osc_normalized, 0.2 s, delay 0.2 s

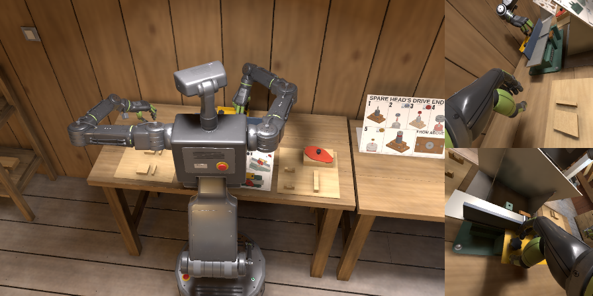R 493 -122 144, 4 -1 -100, -90 43 -4, 45, tips 14 16 124, 23 78 126, 6 75 125, -10 40 66, -21 39 60. L 402 352 168, 13 -23 -97, -48 84 -26, 24, tips 15 -27 124, 21 -66 126, 5 -66 125, -13 -67 121, -27 -68 110. Base. Camera -1079 -141 1501, 69 6 -72, 5 -100 -3

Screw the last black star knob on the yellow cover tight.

[-0.003, 0.000, 0.001, 0.000, 0.000, 0.000, 0.30, -0.004, 0.009, 0.000, 0.000, -0.017, 0.000, -0.004, -0.021, -0.001, 0.000, 0.000, 0.000, 0.000, 0.000, 0.000, -0.002, 0.001, 0.001, 0.000, 0.000, 0.000, 0.49, 0.000, 0.000, 0.000, 0.000, 0.000, 0.000, 0.000, 0.000, 0.000, 0.000, 0.000, 0.000, 0.000, 0.000, 0.000, 0.000, 0.000, 0.000]
